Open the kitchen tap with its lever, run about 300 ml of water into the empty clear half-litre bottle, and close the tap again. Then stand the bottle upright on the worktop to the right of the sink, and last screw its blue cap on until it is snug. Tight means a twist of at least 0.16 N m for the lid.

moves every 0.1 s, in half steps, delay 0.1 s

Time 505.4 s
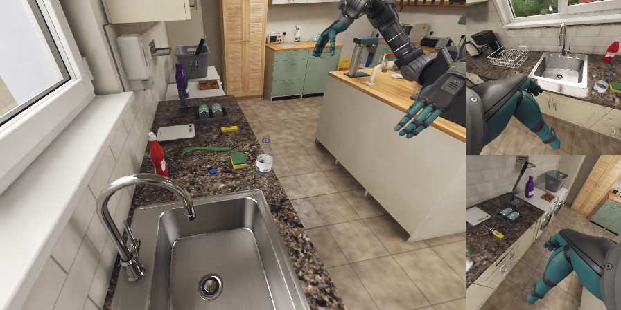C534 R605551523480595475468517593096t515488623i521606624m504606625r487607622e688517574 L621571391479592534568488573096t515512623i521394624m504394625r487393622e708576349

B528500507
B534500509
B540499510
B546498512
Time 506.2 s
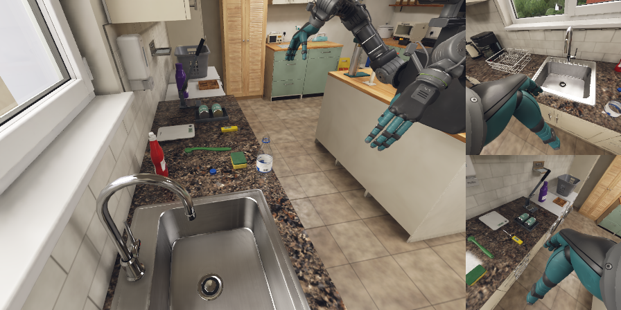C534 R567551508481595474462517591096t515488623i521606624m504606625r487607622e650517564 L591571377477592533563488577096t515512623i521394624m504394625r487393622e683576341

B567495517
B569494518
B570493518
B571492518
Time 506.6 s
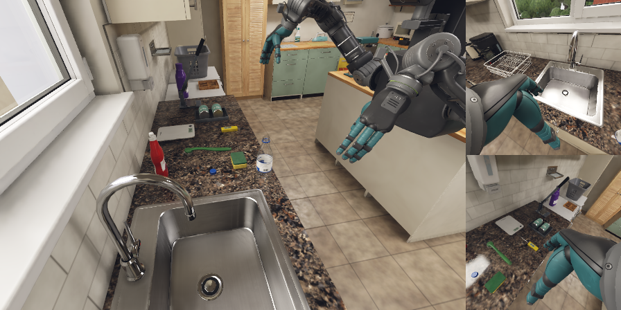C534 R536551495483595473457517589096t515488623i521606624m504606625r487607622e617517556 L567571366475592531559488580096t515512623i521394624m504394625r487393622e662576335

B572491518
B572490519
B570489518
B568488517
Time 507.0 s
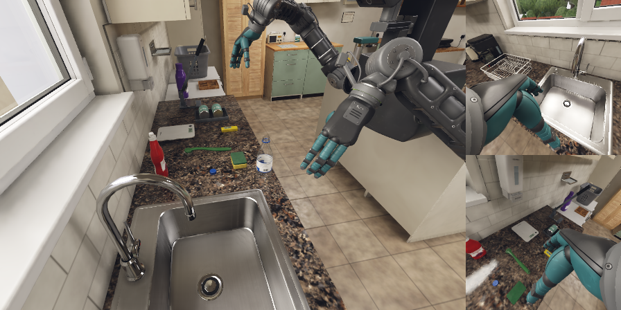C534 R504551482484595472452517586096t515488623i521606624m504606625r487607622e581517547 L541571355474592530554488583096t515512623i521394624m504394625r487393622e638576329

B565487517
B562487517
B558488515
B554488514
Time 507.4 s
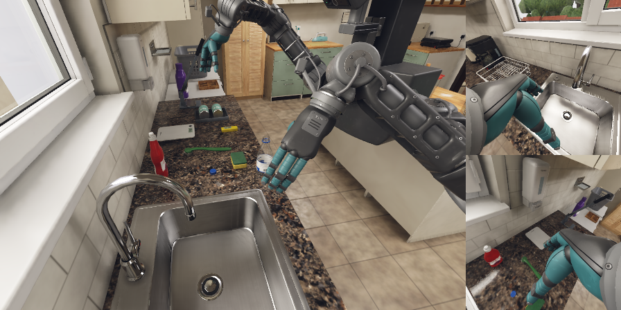C534 R475551470486595472448517584096t515488623i521606624m504606625r487607622e548517538 L519571345472592529550488586096t515512623i521394624m504394625r487393622e616576323

B549488513
B544489512
B538490510
B532491508
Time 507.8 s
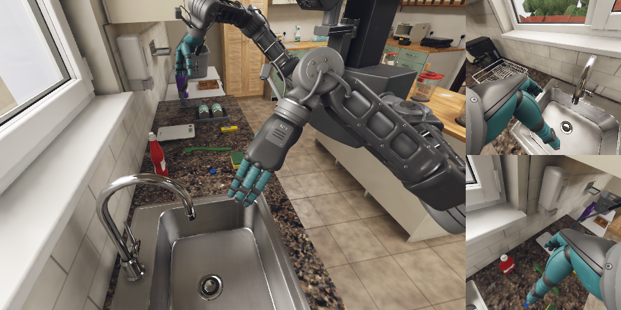C534 R453550461487595471445517582096t515488623i521606624m504606625r487607622e522517531 L502571337471592528546488588096t515512623i521394624m504394625r487393622e600576319

B526493507
B520495505
B513496504
hold
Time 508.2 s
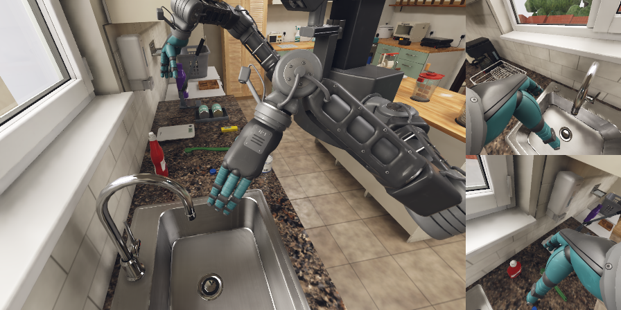C534 R442550456487595471443517581096t515488623i521606624m504606625r487607622e509517527 L494571334471592527545488589096t515512623i521394624m504394625r487393622e590576317

hold
hold
hold
hold
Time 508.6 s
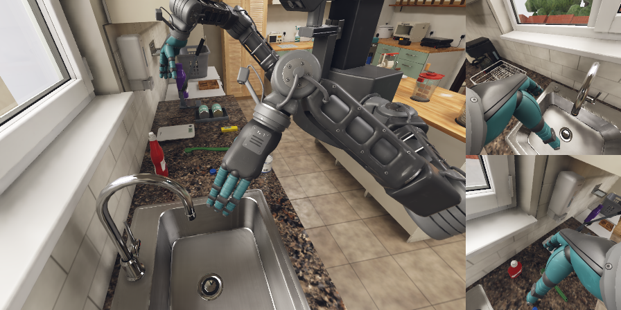C534 R442551456488595471443517580096t515488623i521606624m504606625r487607622e507517527 L494571334471592527545488589096t515512623i521394624m504394625r487393622e590576317

hold
hold
L506512511506508503500
L512526525512516508500
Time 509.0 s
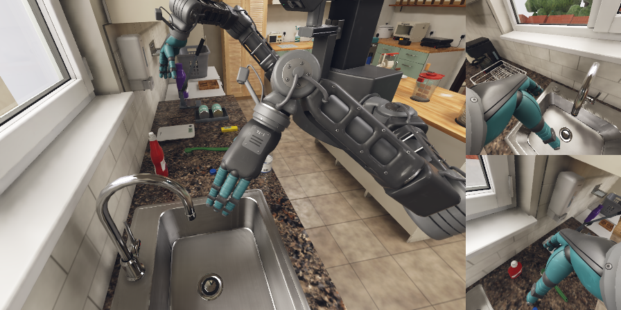C534 R442551456487595471443517581096t515488623i521606624m504606625r487607622e507517527 L494571334471592528545488588096t515512623i521394624m504394625r487393622e589576317

L518542536517524511500
L523552546520530513500
L526562557526536516500
L528568564530540517500
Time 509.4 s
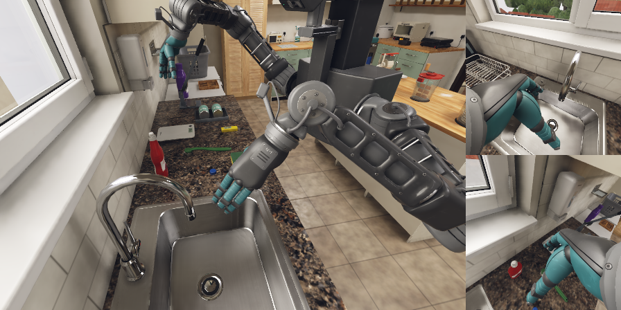C534 R442551456487595471443517580096t515488623i521606624m504606625r487607622e507517527 L498581343470584545563482576096t515512623i521394624m504394625r487393622e599582315

L531572567532542518500
L531572567531542520500e588516502
L530572568531542520500
L528572570530540517500
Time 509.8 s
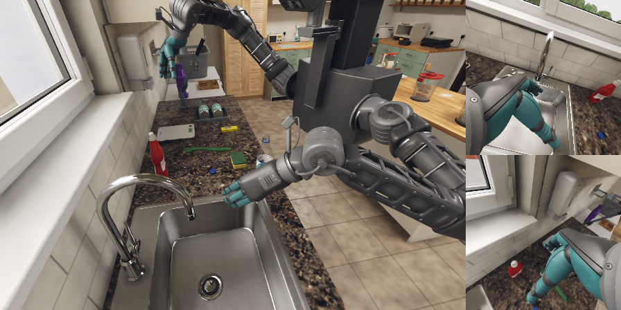C534 R442551456488595471443518580096t515488623i521606624m504606625r487607622e507518527 L505596359478568570585478548096t515512623i521394624m504394625r487393622e618589315

L527570571529538519500
L529570572528536517500
L529568575525534515500
L529564578523534513500
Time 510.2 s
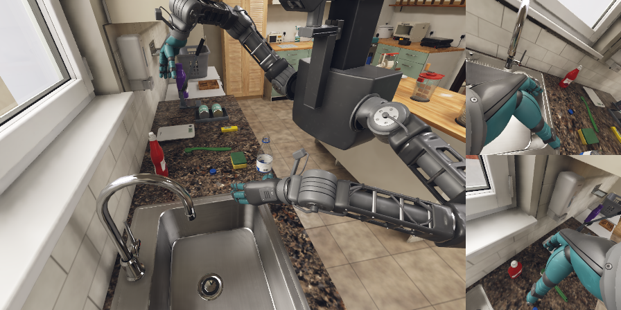C534 R442551456487595471443517580096t515488623i521606624m504606625r487607622e507518527 L511610376493549587597483517096t515512623i521394624m504394625r487393622e626594316

L529560581522530515500
L530558582520528513500
L530554585517526511500
L529552584516522509500
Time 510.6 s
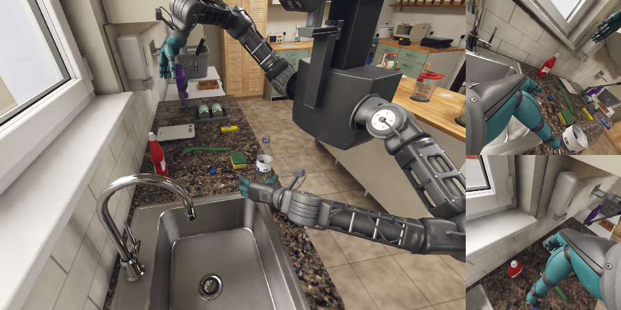C534 R442551456487595471443517581096t515488623i521606624m504606625r487607622e507518527 L519623394509535593599492493096t515512623i521394624m504394625r487393622e625606320

L526542573513518509500
L521532557509514505500
L515524543506510503500
L510518531506506503500
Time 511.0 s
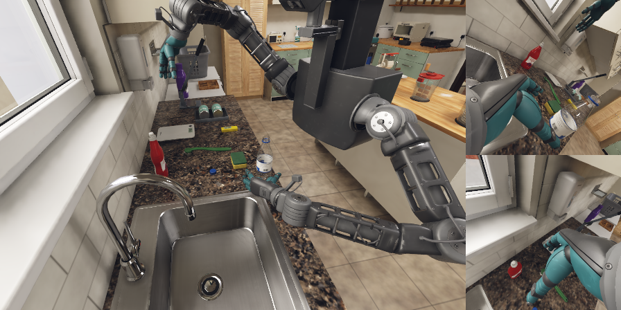C534 R442551456487595471443517581096t515488623i521606624m504606625r487607622e507518527 L524631408519527594598499480096t515512623i521394624m504394625r487393622e623618326

L506510517
hold
hold
hold
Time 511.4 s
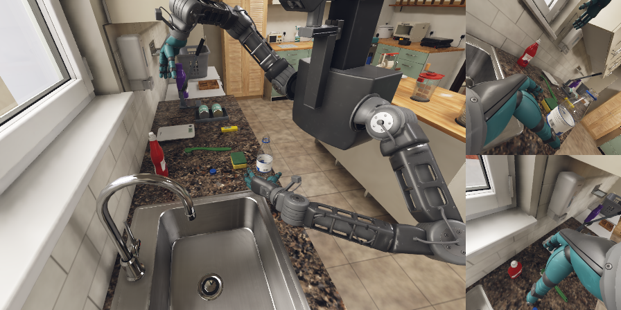C534 R442551456487595471443517581096t515488623i521606624m504606625r487607622e507518527 L525633412521526594598500478096t515512623i521394624m504394625r487393622e622622328

L502502513e494496497
L504506525
L506508532
L506508535
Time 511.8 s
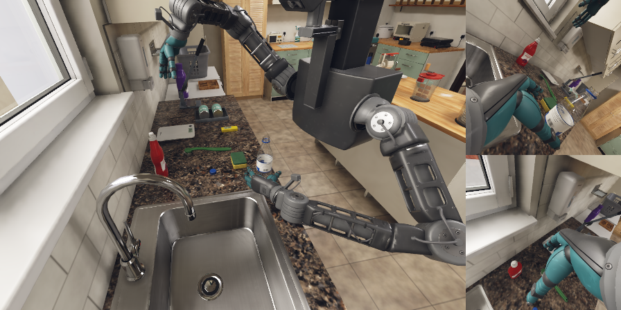C534 R442551456487595471443517581096t515488623i521606624m504606625r487607622e507518527 L526633415521526594598500478096t515512623i521394624m504394625r487393622e622621328

L504506528
L504504520
L502502510
hold
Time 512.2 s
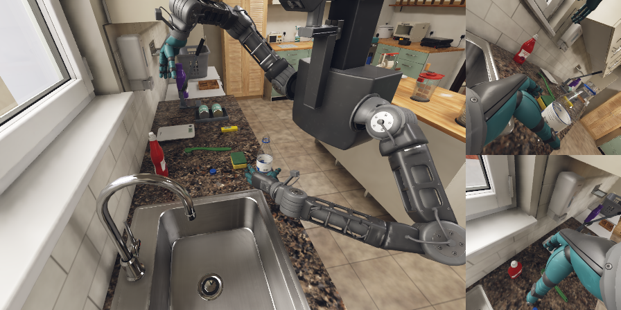C534 R442551456487595471443517581096t515488623i521606624m504606625r487607622e507518527 L527635420521526594598500478096t515512623i521394624m504394625r487393622e621623329

hold
L500500500
L500500503
L503500511
L507500522
L508500532
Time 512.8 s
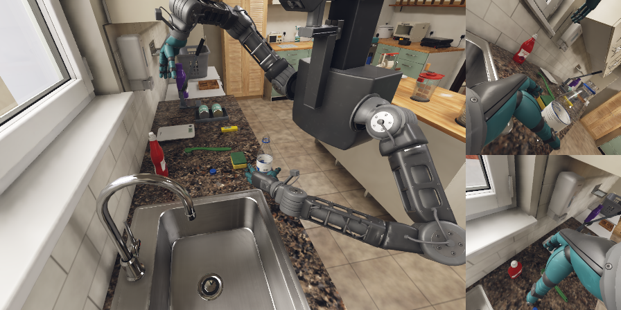C534 R442551456487595471443517581096t515488623i521606624m504606625r487607622e507518527 L527635422521526594598500478096t515512623i521394624m504394625r487393622e620624329

L509500538t500496501i500504501m500505500r500505500
L507500537t500494502i500503501m500502500
L506500532t500497501i500503501m500504500
L505500527t500494500i500506500m500505500r500505500
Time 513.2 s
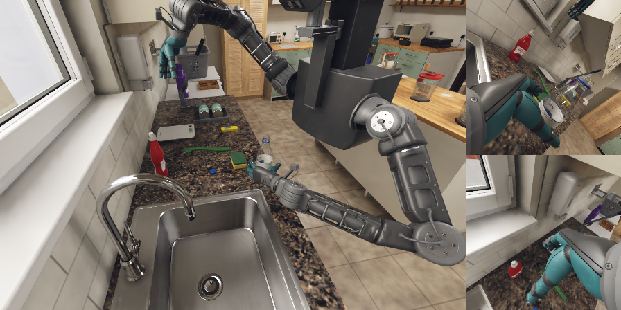C534 R442551456487595471443517581096t515488623i521606624m504606625r487607622e507518527 L529635429521526594598500478096t515509624i521397625m504397625r488397622e618625330

L505500518r500505500
L503500508m500505500
Lt500493501i500503501m500503500
L500500500t499500500i500501500
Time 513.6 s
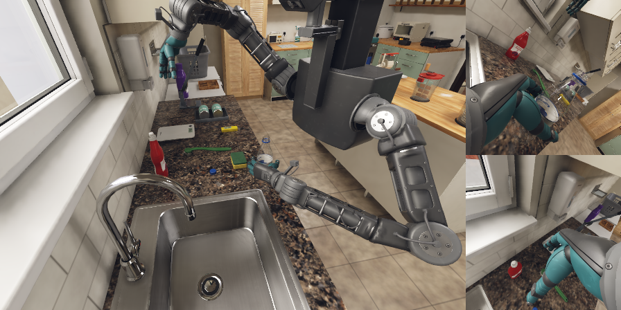C534 R442551456487595471443517581096t515488623i521606624m504606625r487607622e507518527 L530635433521526594598500478085t515503624i521404625m504402625r488402622e617626331

Lt500495500i500505500m500505500r500505500
Li500502499m500505500
Li500504500m500505500r500505500
Lt500496500i500505500m500505500r500505500
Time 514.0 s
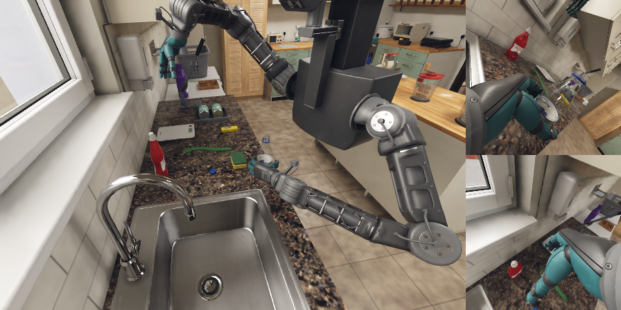C534 R442551456487595471443517581096t515488623i521606624m504606625r487607622e507518527 L530635433521526594598500478076t515498625i521408625m504407625r488407622e617626331

Lt500495500m500505500r500505500
Li500505500m500505500r500505500
Lt500496500i500505500m500505500r500505500
Lt500496500i500505500m500505500r500505500
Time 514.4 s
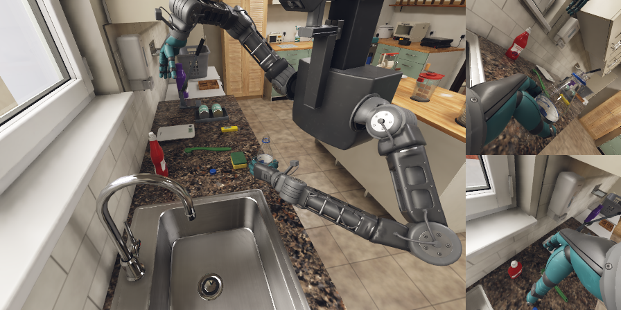C534 R442551456487595471443517581096t515488623i521606624m504606625r487607622e507518527 L530635433521526594598500478065t515493624i521413625m504413625r488412622e617626331

Lt500496500i500505500m500505500r500505500
Lt500501500i500501500m500505500r500505500
Lt500494500i500502500m500501500r500505500
Lt500483499i500507500m500502500r500503500
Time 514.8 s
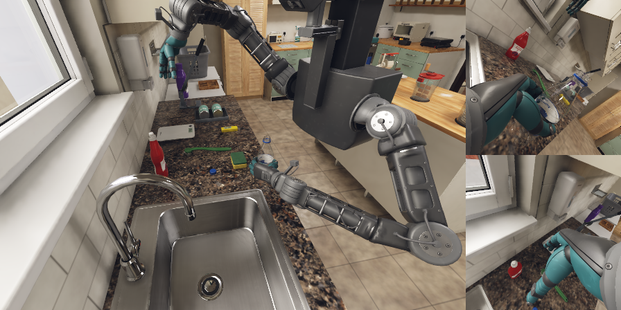C534 R442551456487595471443517581096t515488623i521606624m504606625r487607622e507518527 L530635433521526594598500478060t515492624i521417625m504418625r488418622e617626331

Lt501472496i500513499m500504499
Lt501472496i500514499m500506499r500503500
Lt501473495i500516498m500509498
hold
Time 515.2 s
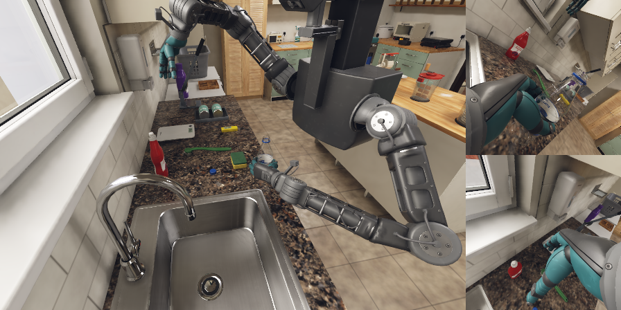C534 R442551456487595471443517581096t515488623i521606624m504606625r487607622e507518527 L530635433521526594598500478056t516489624i521418626m504417625r487418622e617626331

hold
R497510486499498501500t500511501i500489501m500488500r500488500 L500486500
R492522468497494503500 L497472497
R489534449496492504500t500513501i500487500m500488500r500489500 L490464488499496501500
R486542438493490507500t500512500i500489500m500488500r500489500 L479464478499488501500
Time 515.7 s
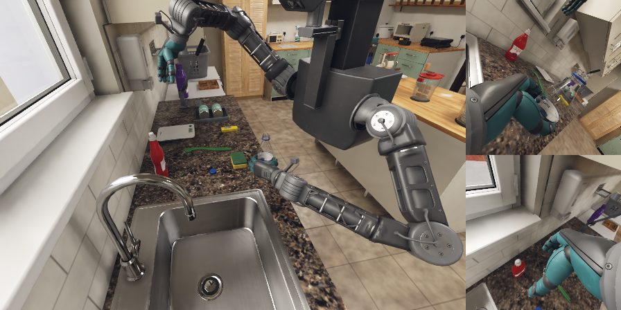C534 R441554451487594469441518579082t515498624i521595625m504596625r488596622e506518526 L529631433521526594598500479056t516489624i521418626m504418625r487418622e616625330

R483550427492488509500t500512500i500488500m500488500r500488500 L460474458500478500500
R481556420492486509500t500512500i500488500m500488500r500488500 L444488440501470499500t499473496
R479558416492484509500t500504500i500498500m500499500r500494500 L436496433500464500500e505472483
R481560414491484510500t501518498i500491499m500495499r500494500 L435500432500462500500e502472483
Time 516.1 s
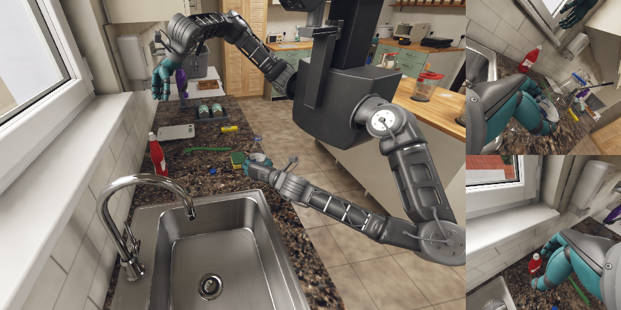C534 R437565435485592463433518572054t515512625i521580625m504582625r488582622e501521518 L519627423503526597600500497056t515489624i521418626m504418625r487418622e617621327

R481560414491484510500t500503500i500496500m500495500 L435502432500464500500
R481560417489482512500t500502500m500495500e482518451 L435504432500464500500
R481560417491482513500t500505499i500495500m500498500e484522453 L435502432500464500500
R481560417491482513500t500498500i500501500m500499500e480528451 L435502435500462500500
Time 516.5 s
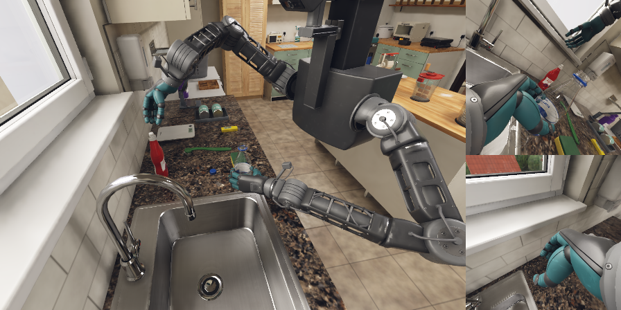C534 R433578416483587455423517561044t515518624i521576625m504578625r488578622e497525507 L503627408477526594597500524056t515489625i521418625m504418625r487418622e617617325

R481560417488480513500e480532451 L435504432500462500500
R480560419488480513500i500503500 L435504432500462500500
R480562419488478513500 L442508433501462499500
R479562416486478515500 L450512433501462499500t502473495r501504499
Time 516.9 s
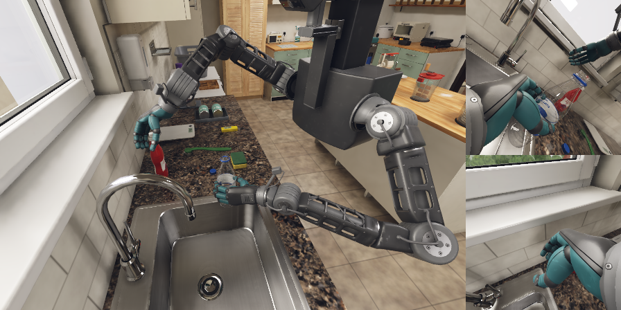C534 R429591397483582446413514547045t515517624i521577625m504577625r488578622e492532496 L489627393453526584587501549056t515489625i521418625m504418625r487418622e617629333

R481564417485478516500 L459518435500462500500
R481564417485476516500e478570458 L465522438500462500500
R480562422486476515500e472594466 L469524439500462500500
R480560427486478515500e475602471 L472524439500462500500
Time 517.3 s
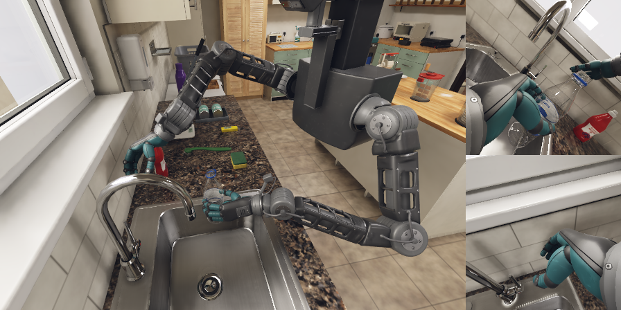C534 R425605378486574435405508530045t515517624i521577625m504577625r488578622e488544486 L479631378431525568571500571056t515489624i521418625m504418625r488418621e616642348

R483548438488482513500e487578469 L472526439501462499500
R487538452492486512500e499552469 L473528440500462497500
R489526465495490509500 L475526444499464499500
R490520475495494506500 L477524449500468500500
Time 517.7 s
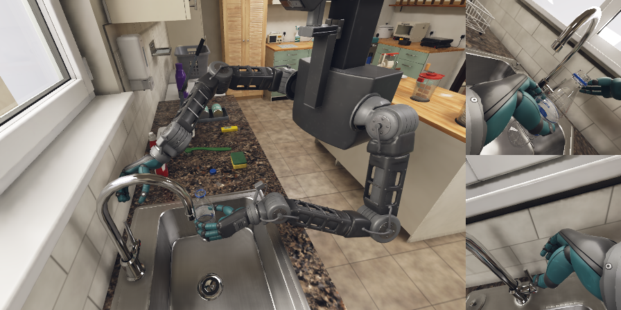C534 R422614365489569428401502517045t515517624i521577625m504577625r488578622e486561479 L472636364416526547549500587056t515489624i521418625m504418625r488418621e612651365

L480520460500474500500e472514551
R497504497499498501500 L485514470501480499500e478506524
L488508478500484500500e484502512
L492506485500488500500e488502510
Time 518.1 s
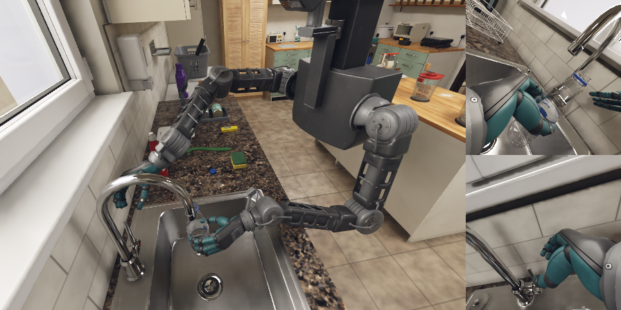C534 R421616363489567426401500514045t515517624i521577625m504577625r488578622e486565476 L468640355409526531532500595056t515489624i521418625m504418625r488418621e607654376

R500498500 L495504493
hold
hold
hold
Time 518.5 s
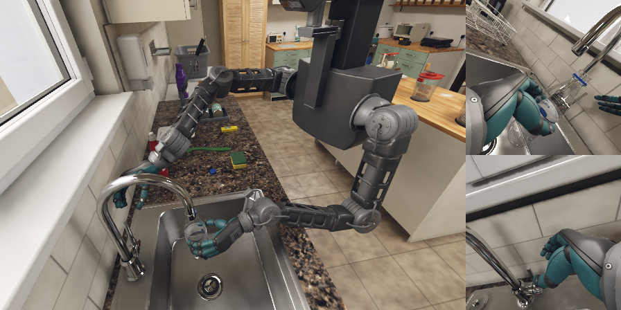C534 R421616363489567426401500514045t515517624i521577625m504577625r488578622e486565476 L467640353407526528529500596056t515489624i521418625m504418625r488418621e605655377

R498510490t500501500r500497500 L502500491
R498518479t500509499i500496500m500498500 L503500481e507494474
R497528468t500503500i500498500 L506498470e508492464
R496532463t500510498i500494499m500497499r500495500 L507498466e507492469
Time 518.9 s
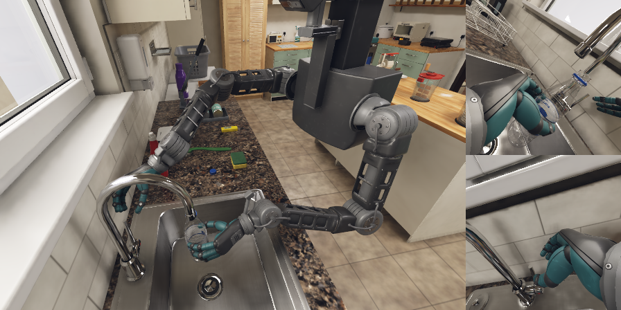C534 R421619360489567427401500514039t515521624i521575625m504576625r488575622e487567473 L468640351407526528529500596056t515489624i521418625m504418625r488418621e605654375

R496532466t500501500i500496500m500496500 L506498470e506492476
R497526473t500508499i500495500m500498500r500495500 L505498474e505492480
R498520479t502519495i500489498m500494499r500497500e517534472 L503498479e504494484
R498514485t500501501i500497500m500496500r500497500e513530480 L502500486e504496487
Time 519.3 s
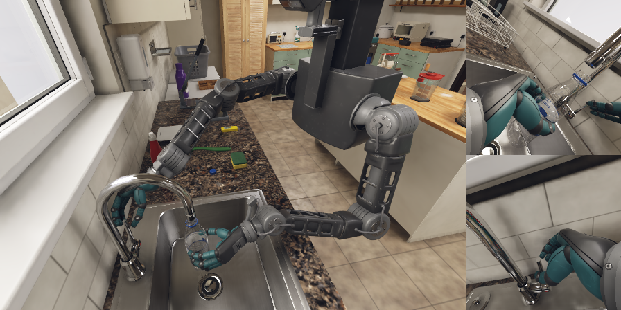C534 R420625353490567426401500514029t515527623i521569625m504572625r488570622e491574464 L469640344408526528529500596056t515489624i521418625m504418625r488418621e607652369

R498508493m500496501 L501500493
Rt500503500i500498500m500499500r500496500
Rt502523492i499486496m500493498r500499500
Rt500502501i500497501m500495500r500495500
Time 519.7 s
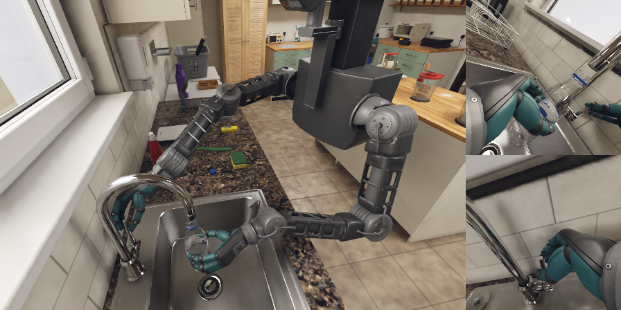C534 R420626352489567426401500514018t516533623i521564624m504568625r488566622e493578461 L469640343408526528529500596056t515489624i521418625m504418625r488418621e607652367

Rt499492502i500500502m500497501r500495500
Ri501507502m500498501r500495500
Rm500496500r500494500
Rm500495500r500495500
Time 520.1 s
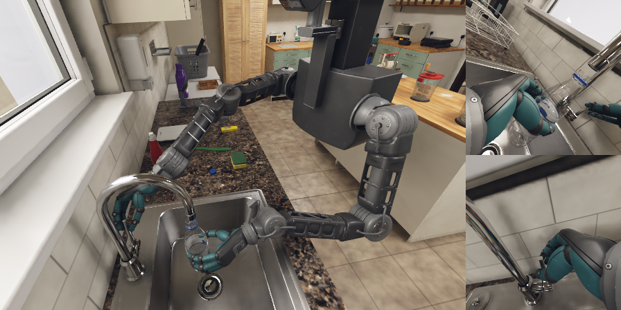C534 R420626352489567426401500514019t515529624i521563625m504563625r488561622e493578461 L469640343407526528529500596056t515489624i521418625m504418625r488418621e607652367

Rm500495500r500494500
Rm500495500r500494500
Rm500495500r500494500
Rt501508498i499496499m500498499r500501500
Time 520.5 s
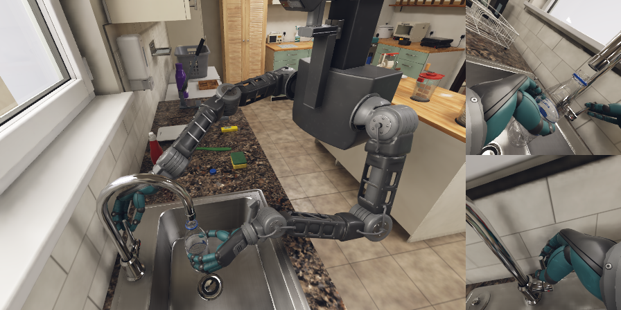C534 R420626352489567426401500514018t515528624i521565625m504557626r488554622e493578461 L469640343408526528529500596056t515489624i521418625m504418625r488418621e607652367

Rt503525492i499487496m500494496
Rt505538482i499479492m501490494
Rt504534483i499482492m501489494
Rt503529485i500488494m501487493
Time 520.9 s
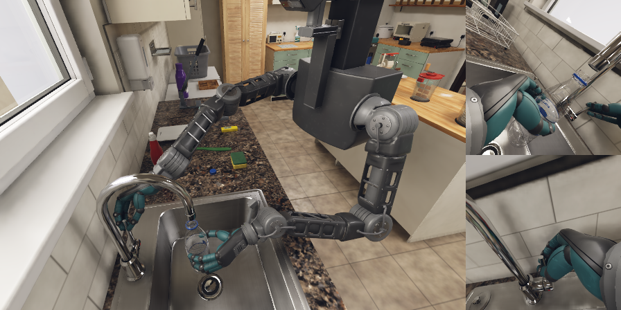C534 R420626351489567426401500514003t516538622i521555623m504558625r488556622e493578461 L469640343408526528529500596056t515489624i521418625m504418625r488418621e607652367

Rt504531482i500486493m500485492
hold
Rt504533481i498484493m501482492r500498500
R496500504i498486494m503481492r500497500
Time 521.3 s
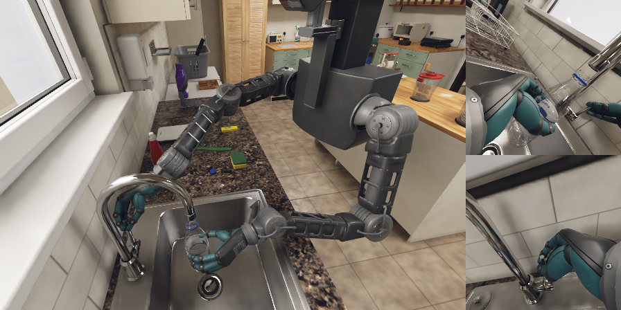C534 R420626351489567426401500514000t517540621i522552621m502558624r488556622e493578461 L469640343407526528529500596056t515489624i521418625m504418625r488418621e607652367

hold
Rt501531483m504480491
Rt500531482m502478489r500498500 L502502504
Rt500531483i496489494m502478489 L502502504
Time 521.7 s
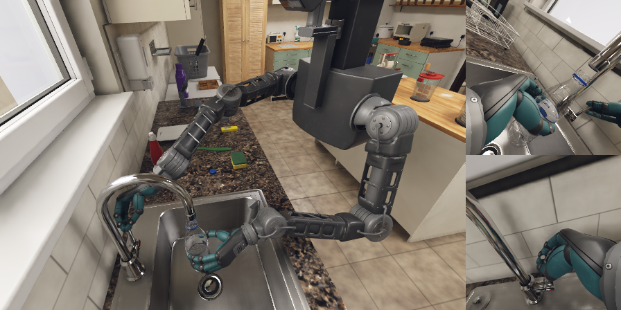C534 R420626350489567427401499514000t519542621i524549621m503558626r488553622e494578461 L469640343408526528529500596056t515489624i521418625m504418625r488418621e607652367

L502502504
hold
Rt501532482i496487494m500477488r501492496
hold
R502504510500502500500i497485493m500476488
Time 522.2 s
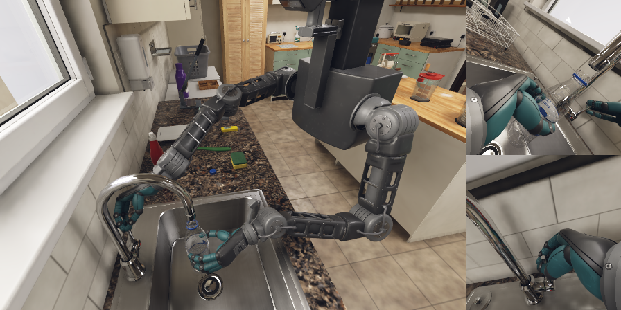C534 R420626350489567426401499514000t517542622i523550622m505558627r487551622e494578461 L469640343407526528529500596056t515489624i521418625m504418625r488418621e608652367

R512506511499502507500t501533481i500484491m501477487
R525508515498500514500t500532481e479492529
R535510516495500517500i499486492m501476486
R537514515495500517500 L503502506t500473495i499516498m501508499r500504500
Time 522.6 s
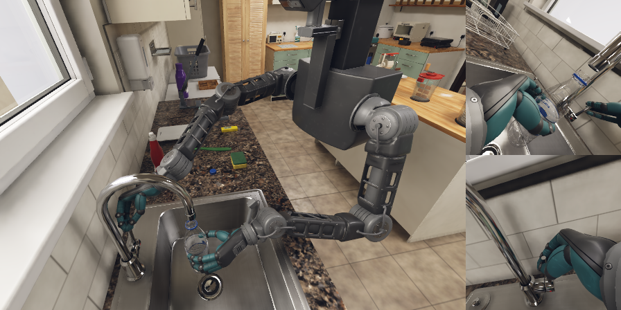C534 R422626351484566426401492514000t518542622i521548622m503557627r487551621e492577463 L469640343407526528529500596056t515489624i521418625m504418625r488418621e608652367

R537518515496500516500
R532518516496500513500
R523516513498500509500
R516514512499500504500t502533482i498486493m501473485r500500501
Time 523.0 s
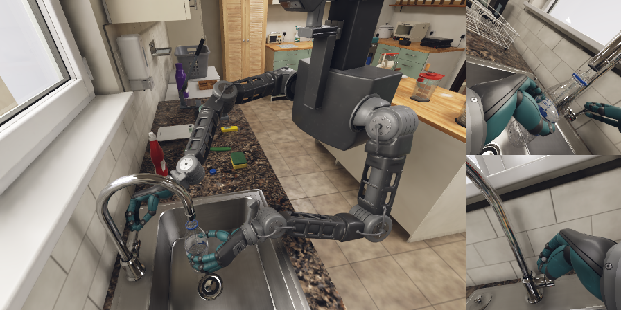C534 R428627351475560424403479515000t515542622i522548622m504559628r488544618e490577467 L469640343407526528529500596056t515489624i521418625m504418625r488418622e608652367

hold
R508512512
Rt504533482i499484491m501472484r500499500
hold
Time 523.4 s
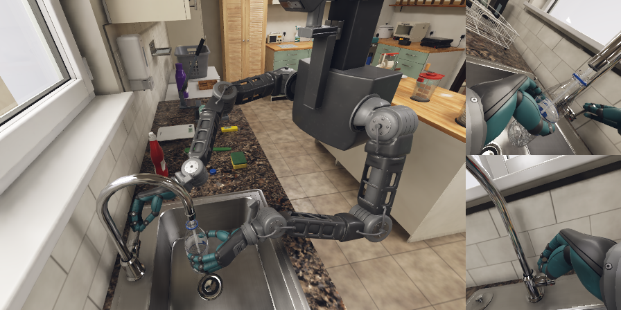C534 R429627351473559424404475515000t513542622i520549622m505559628r488544619e490578467 L469640343407526528529500596056t515489624i521418625m504418625r488418622e607652367

hold
hold
Rt505533481m502471483r500499500
hold
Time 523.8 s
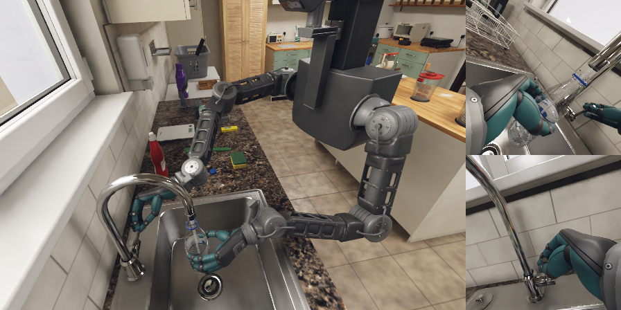C534 R429627351473558423404476515000t513542622i521548622m504559628r488543619e490578467 L469640343407526528529500596056t515489624i521418625m504418625r488418622e608652367

hold
Rt506533482r500501501 Lt502473496
hold
hold
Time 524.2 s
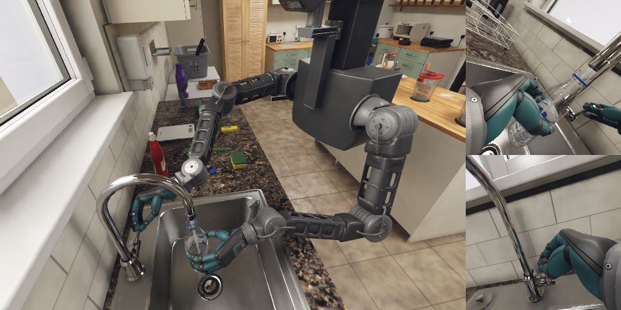C534 R429627351473558423404475515000t513542622i521548622m504559628r488543619e490578467 L469640343407526528529500596056t515489624i521418625m504418625r488418622e607652367

hold
hold
Rm502470482r500500499
hold
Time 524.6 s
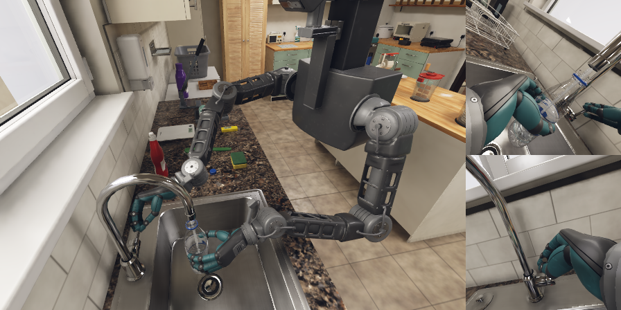C534 R429627351473558423404475515000t513542623i521548622m504559628r488543620e490578467 L469640343407526528529500596056t515489625i521418625m504418625r488418622e607652367

hold
Rr500499499
hold
hold
